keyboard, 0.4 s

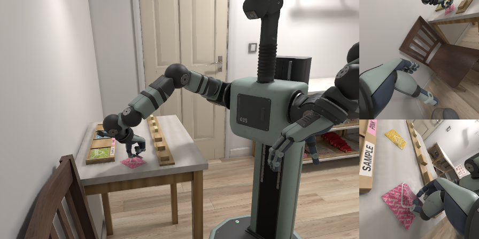R -185 452 925, 3 100 5, 57 -6 82, 2, tips 15 27 90, 15 47 92, 5 36 58, -9 34 52. L 245 274 512, 0 100 1, 100 0 4, 81, tips 13 10 103, 18 -89 104, 3 -89 105, -11 -90 102. Base. Camera 476, -1 31 95, 100 3 0

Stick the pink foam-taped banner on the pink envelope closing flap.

R> a2 f17 w4 e3 l1 x2
